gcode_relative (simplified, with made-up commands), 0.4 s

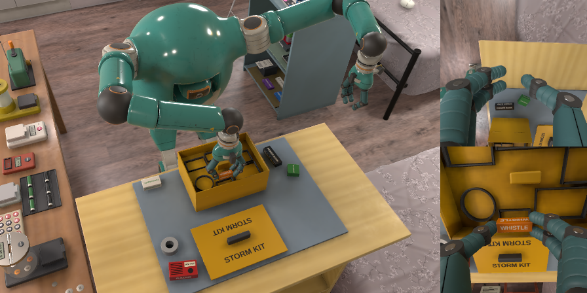R 478 -25 840, -1 -2 -100, -1 100 -2, 42, tips 0 -30 146, 12 29 147, -12 30 147. L 416 455 927, 0 0 -100, 100 0 0, 19, tips 0 19 145, 12 -18 146, -12 -17 147. Base. Camera 1184 -361 1893, -59 26 -76, 37 93 3

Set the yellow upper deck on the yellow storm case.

T1 G91 G1 X1.5 Y-0.1 Z-18.7 A0.0 B0.0 C0.0 S26.8
T2 G91 G1 X-0.1 Y0.3 Z-0.1 A0.0 B0.0 C0.0 S19.5
